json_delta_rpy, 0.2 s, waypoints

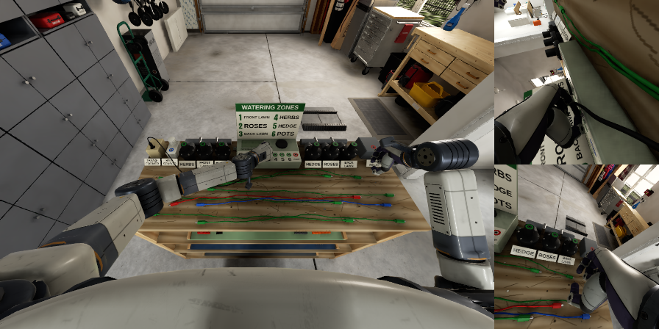R 472 -448 1048, 4 10 -99, 93 -38 0, 10, tips 17 29 107, 18 65 108, 6 44 74, -10 40 66, -21 39 59. L 651 -63 941, 87 13 -48, -15 99 0, 1, tips 18 -35 107, 18 -59 108, 7 -44 65, -10 -41 58, -21 -41 53. Base. Head 0 53. Camera 124 0 1524, 60 0 -80, 0 -100 0

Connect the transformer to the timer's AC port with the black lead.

{"right": {"position": {"x": 0.3, "y": -0.1, "z": -0.1}, "thumb": {"thumb_x": -0.1, "thumb_y": 0.0, "thumb_z": 0.0}, "index": {"index_x": 0.3, "index_y": 0.6, "index_z": 0.3}, "middle": {"middle_x": -0.1, "middle_y": 0.1, "middle_z": 0.2}, "ring": {"ring_x": 0.0, "ring_y": -0.1, "ring_z": 0.0}, "little": {"little_x": 0.2, "little_y": 0.0, "little_z": 0.0}}, "left": {"position": {"x": 0.3, "y": 0.0, "z": -0.7}, "thumb": {"thumb_x": 3.3, "thumb_y": -27.9, "thumb_z": -22.1}, "index": {"index_x": 7.0, "index_y": 28.0, "index_z": -23.1}, "middle": {"middle_x": 0.0, "middle_y": -1.0, "middle_z": -2.7}, "ring": {"ring_x": -1.0, "ring_y": -1.1, "ring_z": -1.3}, "little": {"little_x": 0.1, "little_y": -0.8, "little_z": -1.2}}}
